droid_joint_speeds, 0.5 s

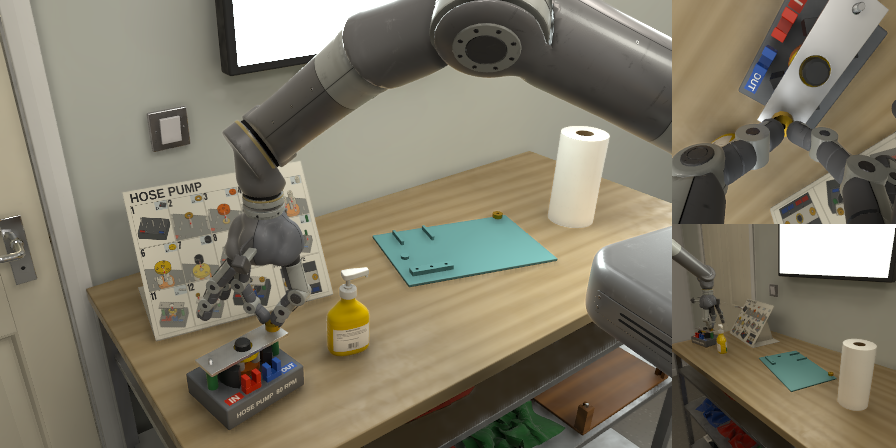R joints -75 58 -43 87 29 63 -45, 485 453 953, 0 1 -100, 70 71 0, 1, tips 0 -12 176, 30 100 174, 0 12 178, -30 99 174. Torso joints 877. Base. Camera -308 716 1535, 80 -38 -46, -44 -90 -1

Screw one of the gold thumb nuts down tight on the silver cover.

[-0.23, 0.25, -0.44, 0.00, 0.35, 0.30, 1.61, 1.00, 0.000, 0.000, 0.000, 0.000, -0.007, 0.003, 0.000, 0.000, 0.000, 0.000, -0.007, 0.003, 0.002, 0.000, 0.000, 0.000]
